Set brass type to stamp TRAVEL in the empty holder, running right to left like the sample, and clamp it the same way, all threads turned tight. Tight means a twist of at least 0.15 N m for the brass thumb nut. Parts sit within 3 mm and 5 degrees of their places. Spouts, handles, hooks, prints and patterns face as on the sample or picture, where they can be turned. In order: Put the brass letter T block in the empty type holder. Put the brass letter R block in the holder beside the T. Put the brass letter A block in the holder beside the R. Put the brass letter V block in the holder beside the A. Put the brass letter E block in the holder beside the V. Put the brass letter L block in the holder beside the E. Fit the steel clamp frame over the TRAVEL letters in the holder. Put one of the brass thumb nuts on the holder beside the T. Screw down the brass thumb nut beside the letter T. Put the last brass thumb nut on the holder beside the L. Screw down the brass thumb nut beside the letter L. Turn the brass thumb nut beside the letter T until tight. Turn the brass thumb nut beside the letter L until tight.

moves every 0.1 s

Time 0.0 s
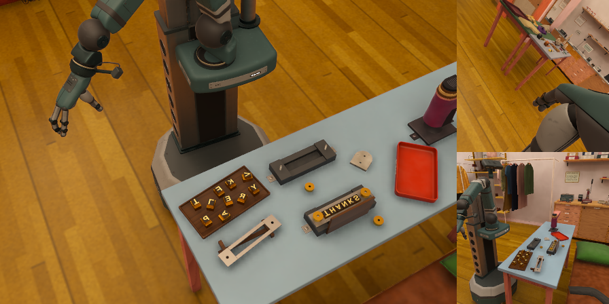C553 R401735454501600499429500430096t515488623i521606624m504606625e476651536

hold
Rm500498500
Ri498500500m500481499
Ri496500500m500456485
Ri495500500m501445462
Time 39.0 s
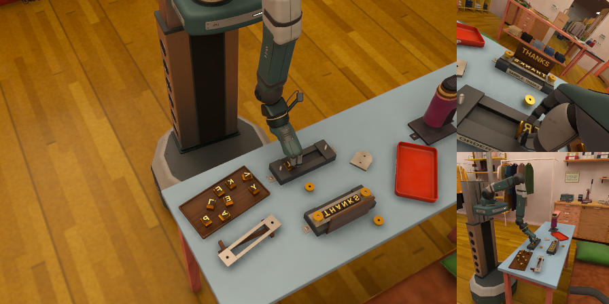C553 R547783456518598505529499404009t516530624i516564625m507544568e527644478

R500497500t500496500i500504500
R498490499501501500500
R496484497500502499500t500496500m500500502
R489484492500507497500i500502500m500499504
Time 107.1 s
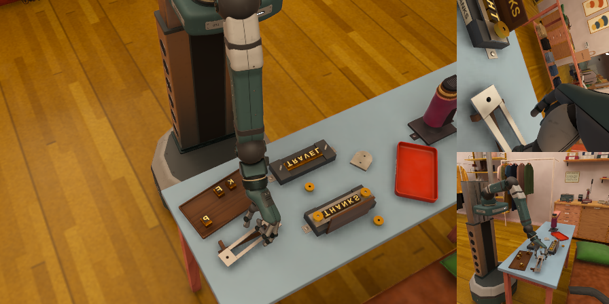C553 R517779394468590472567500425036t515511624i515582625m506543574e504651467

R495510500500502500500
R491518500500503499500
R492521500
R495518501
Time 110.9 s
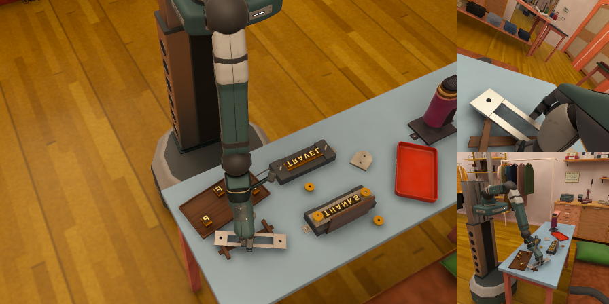C553 R514788394514599499495500400025t515519624i515573625m506544567e498658464

R501500500500491507500
R501499500500494504500
hold
R501500500
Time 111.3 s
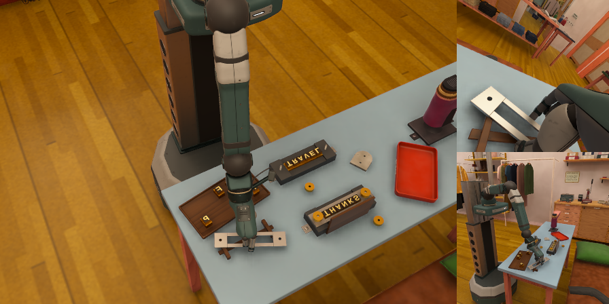C553 R514788394509600500502500400025t515519624i515573625m506544567e499658464

hold
Rt501507499i501493499
Rt501511499i502489498m500500499
R500498500t501513498i502487497m500500498
R500489500t501514498i502487497m500500497
R501479501
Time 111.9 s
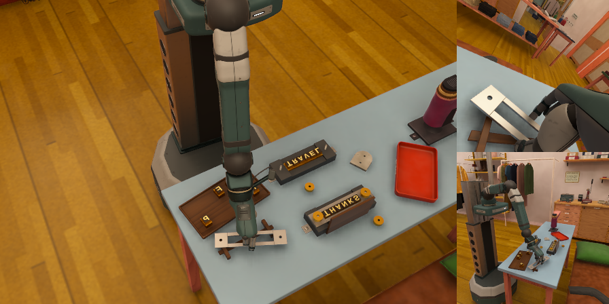C553 R514785394509600500502500400024t515519624i516572625m506544564e499657464

R503468504500499500500m500501498
R506463510
R513471520500497500500
R520484531501495500500
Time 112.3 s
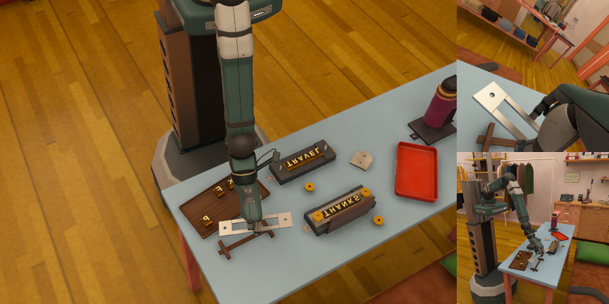C553 R517773400509600500505499400024t515519624i516572625m506545563e500644468

R524494536501494500500
R525497537500494500500
R525499537500493500500
R525500537500493500500
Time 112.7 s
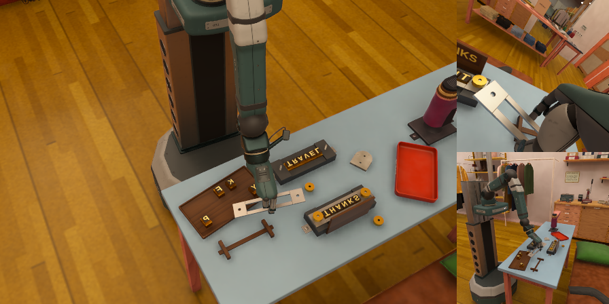C553 R527772416509600501515499401024t515519624i516572625m506545563e506638472

R526500538501493500500
R526500538501493500500
R526500538501492500500
R526500537500492500500
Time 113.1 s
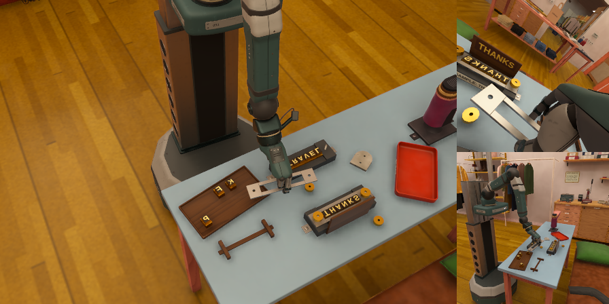C553 R537772431508600502525500403024t515519624i516572625m506545563e513635476

R526499537500492500500
R526499538500491500500
R526499538500491500500
R525500538501491500500
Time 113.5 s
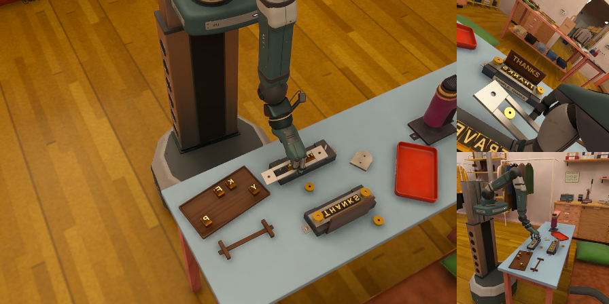C553 R547772447508600503538500407024t515519624i516572625m506545563e521633481

R524501535501491500500
R521502530500492500500
R516505523500494500500
R511508515500496500500
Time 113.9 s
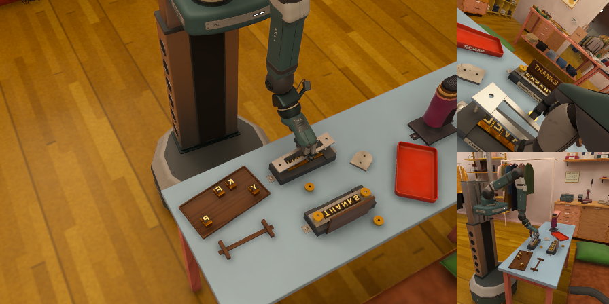C553 R554774458508600504547500412024t515519624i516572625m506545563e528633485

R506507508
hold
hold
hold
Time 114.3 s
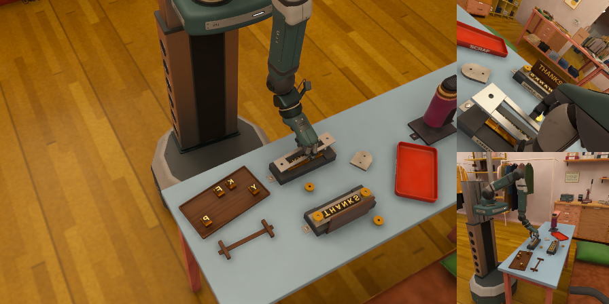C553 R555775459508600504548500412024t515519624i516572625m506545563e530635485

R500499501500501499500
R500498501501502499500
R500499501501502499500
R500501500
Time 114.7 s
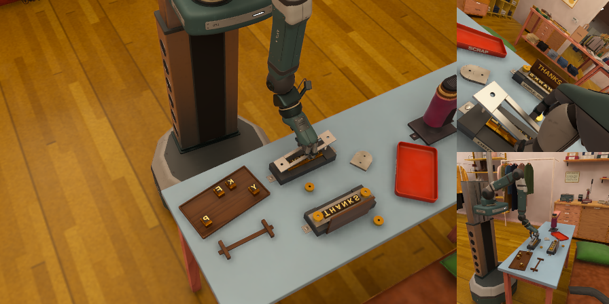C553 R555775460509599505546500411024t515519624i516572625m506545563e530635485

R500504500
R500506500
R499506500
R499505500
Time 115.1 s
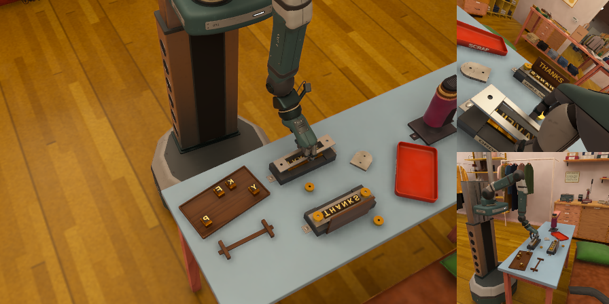C553 R555777460509599505546500411024t515519624i516572625m506545563e531637484

R500505500
R500505500
R500505500
R500505500
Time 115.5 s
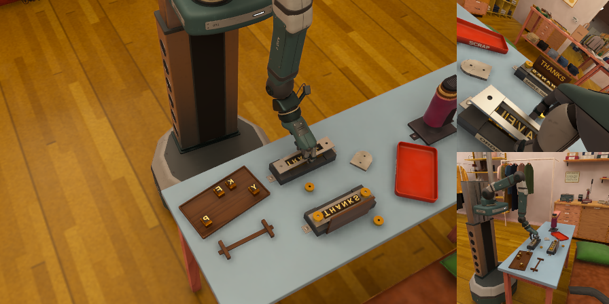C553 R555780459509599505546500411024t515519624i516572625m506545563e532640483

R500505500
R500505500
R500506500
R500506500
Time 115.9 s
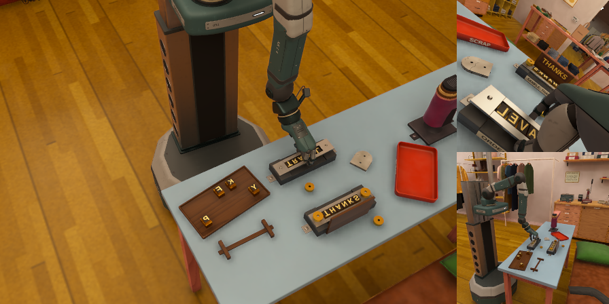C553 R555783459509599505546500411024t515519624i516572625m506545563e532642482

R500505500
hold
hold
Ri501488498
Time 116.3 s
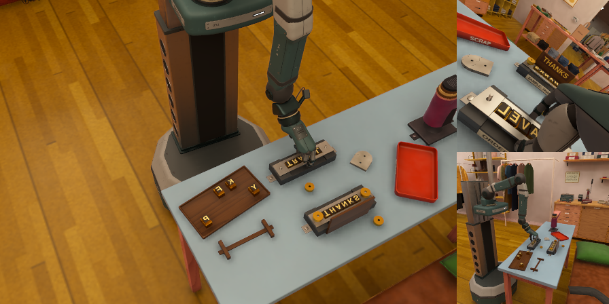C553 R555784459509599505546500411024t515519624i516572625m506545563e532644482

Rt500506499i500494499
Rt500499500i500501500
R500498500t500497500i500502500
R500496500t500496500i500504500
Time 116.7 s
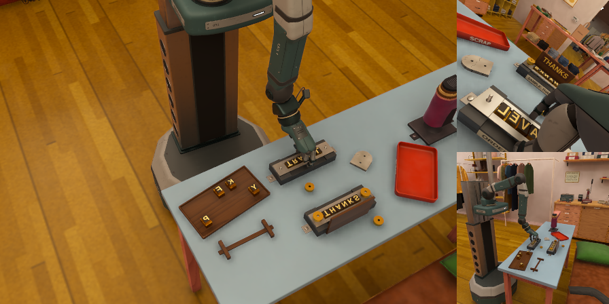C553 R555783459509599505546500411027t515517624i515574625m506545563e532643482

R500488500t500494500i500506500m500499503
R500482500499498501500t500496500m500498507
R501479497496494503500m500498507
R502482494494490505500m500499507
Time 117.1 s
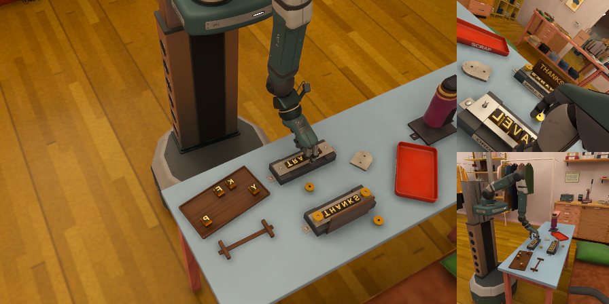C553 R555776459506600502551498414033t515513624i515579625m506543570e531637484

R503488492492487507500i500501500m500500505
R503494492491486508500
R503497492491485508500
R503499492491485508500
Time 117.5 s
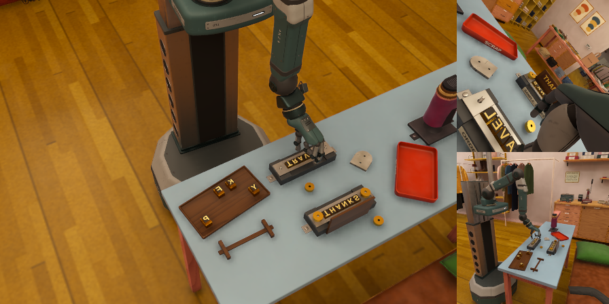C553 R556774455496599489568495427034t515513624i515580625m506543574e530635486

R502500492490486508500
R502501492490486508500
R502501492490486509500m500500501
R502501492490486509500
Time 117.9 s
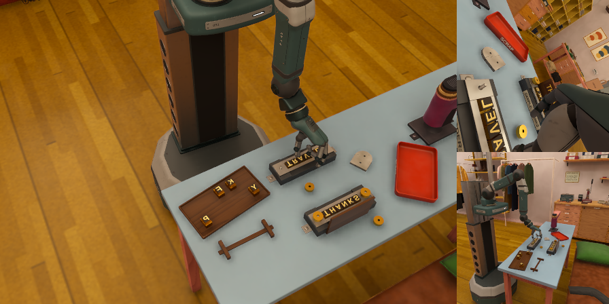C553 R556774451488596473582494444034t515513624i515580625m506543574e531636485

R502501492490486509500
R502503491490487509500
R503507488491488508500
R503511486491489508500
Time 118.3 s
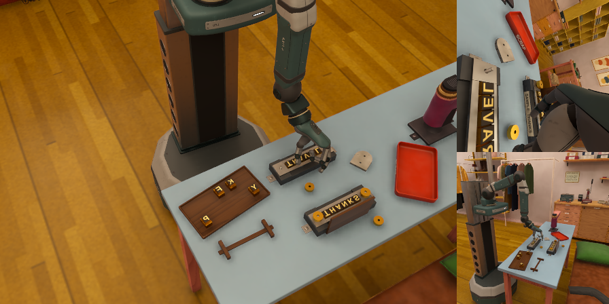C553 R557776446484589458592498460034t515513624i515580625m506543575e532639484

R502515486494493505500
R502516487497498502500
R501511492
R500504497500500500500
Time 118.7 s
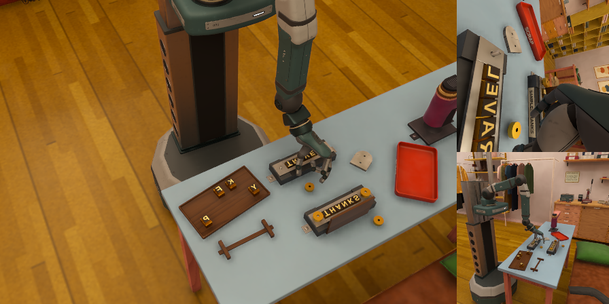C553 R558781441482587453593500464034t515513624i515580625m506543575e533646481

R500500500
hold
R500501499t500505500i500495500
R501505494
R501510490500501500500t500505500i500495500
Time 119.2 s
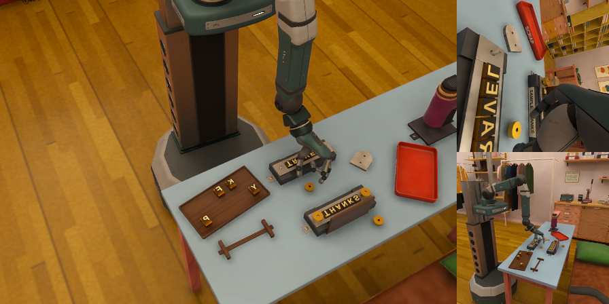C553 R558781440482587453593500464029t515516624i515577625m506543575e533647481

R501515491t500504500i500496500
R500516495t500504500
R500515499t500501500
R500511500t500505499i500494499m500500498
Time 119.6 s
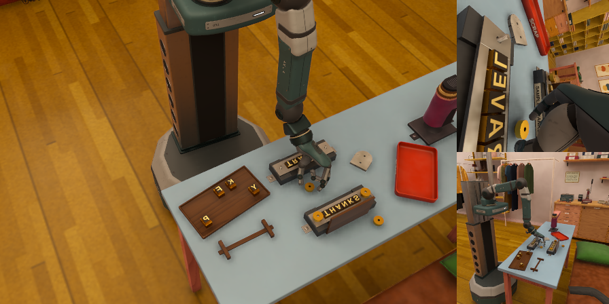C553 R558788438481587454593500463023t515520624i515573625m506543575e534653479

R500506500t500502500i500498500m500501500
Rt500507499i500494499m500500498
Rt500499500i500502500m500500501
hold
Rt500502501i500498501
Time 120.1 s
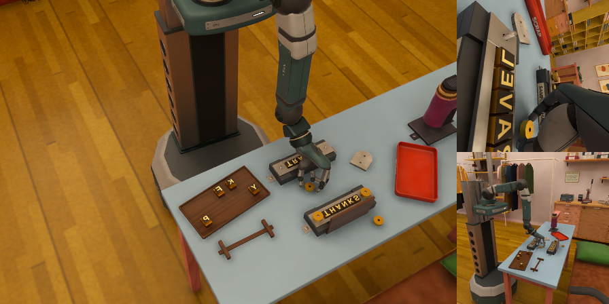C553 R558789438482587453593500463019t515523624i516571625m506543574e534654479

Ri500497501
Ri500496500
Rt500505500i500494500
Rt500506500
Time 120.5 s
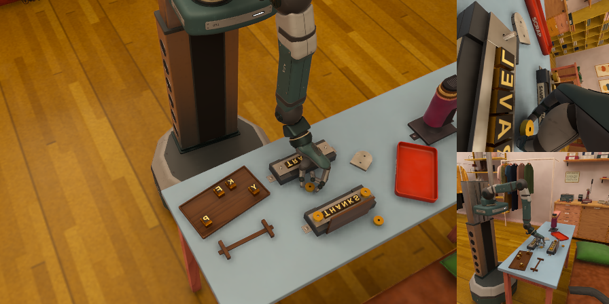C553 R558789438482587453593500463013t515526625i516567626m506543574e534654479

Rt500501500i500497500
Rt500505499i500496499
Rt501509497i501492497m500500497
R500499500t501512497i501490497
R500489500m500500497
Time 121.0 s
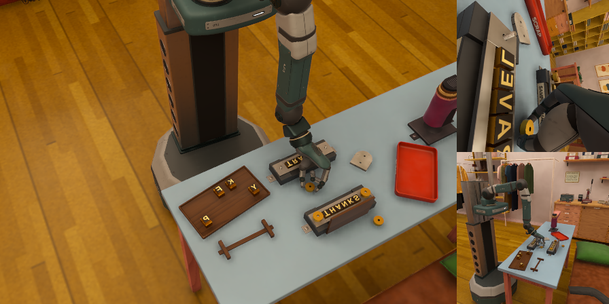C553 R558789438482587453593500463012t515528624i516566625m506543572e534654479

R499477501t500512497i501489497m500500497
R493467505500501500500m500500497
R485464509500502500500m500500497
R474473516500503500500
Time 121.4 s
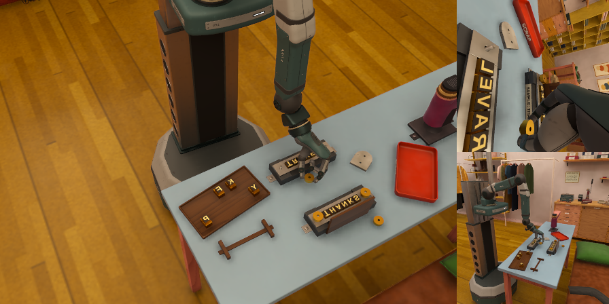C553 R556777440481587454593500462011t515528624i515566625m506543569e531643482

R465486521500504500500t501511497m500500497
R465496521500504500500
R469501518500504500500
R476505514500503500500m500500497
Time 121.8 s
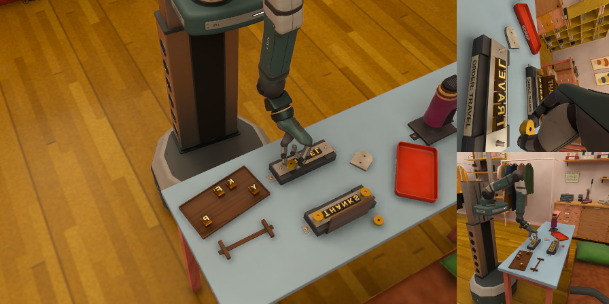C553 R542774448479587454590499457011t515528624i515566625m506543566e526638481

R483507509500502501500
R491505504
R496502501500501500500m500501499
hold
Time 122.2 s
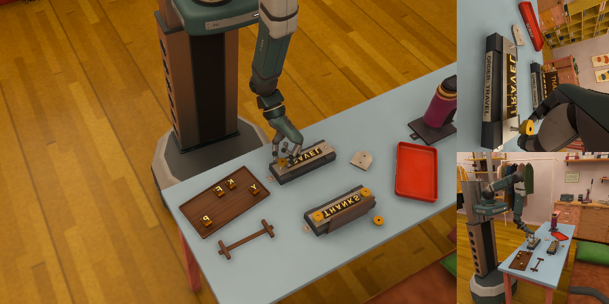C553 R538776450478586455589500455011t515528624i515566625m506544563e525640479

hold
hold
R500502500
R500504500
R499506500
